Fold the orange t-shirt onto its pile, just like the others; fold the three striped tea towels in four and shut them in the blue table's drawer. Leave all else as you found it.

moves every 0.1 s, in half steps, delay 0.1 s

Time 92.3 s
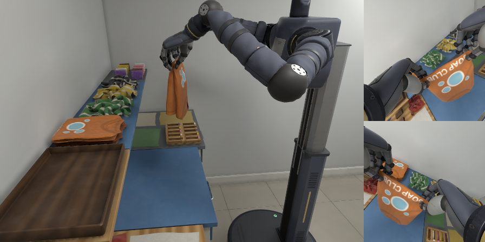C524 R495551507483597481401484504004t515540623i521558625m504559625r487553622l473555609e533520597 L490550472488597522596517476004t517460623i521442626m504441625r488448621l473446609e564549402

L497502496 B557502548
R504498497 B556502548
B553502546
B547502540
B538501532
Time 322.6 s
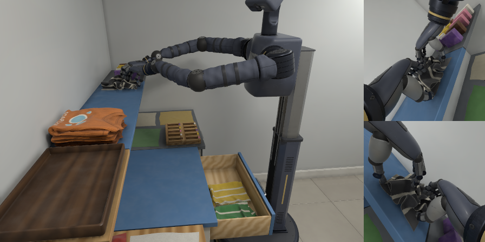C524 R418598618448584484429447453060t514510624i521585625m504585625r487585622l472588609e531557669 L428598598447583518562552441061t514491624i521415626m504415625r487414622l472412609e516574510

Rt501497500
R498506500t502496500 L496506501t501502500
L496506499
Rt502495500 L497506496
L499506492t501503501
R500506500 L500506486
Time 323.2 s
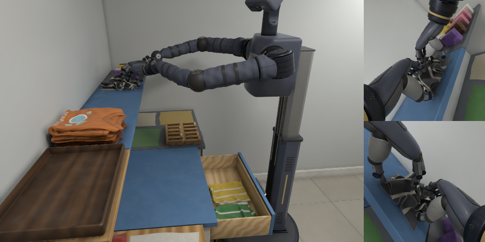C524 R418598618448584484429447453060t515510624i521585625m504585625r487585622l472588609e531557669 L428598597447583518562552441060t515490624i521415626m504415625r487414622l472412609e516575510

Rt502495500 L501506480
R502504498t502494500 L500506474t500506500
L501504469t500508499
R502506498 L505504467
R502506500t502495500 L505504465t499508499
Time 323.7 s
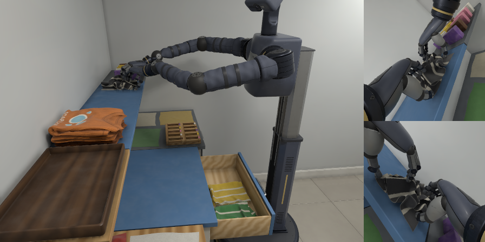C524 R418598618448584483429447453061t515509624i521585625m504585625r487585622l472588609e531556669 L429598591447583518562552441060t516490625i521415626m504415625r487414622l472412609e516576504

R504506499 L504506461
Rt502494500 L506506461
R502506498 L506506461t499506500
R502506498 L504504463
R502506498 L504504463
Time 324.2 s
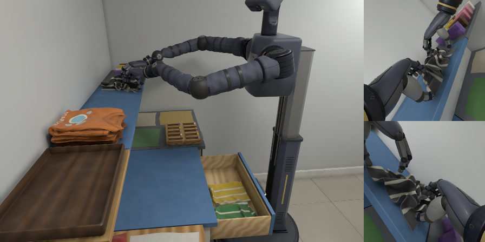C524 R419597618448584484429447453061t515509624i521585625m504585625r487585622l472588609e531555670 L431598582447583518562552441062t515492624i521415626m504415625r487414622l472412609e517577494

R502506500 L503504465
R504506499 L503504469
L504504473
R502508500t501495500 L503504477t499504500
Rt501495501 L501506484
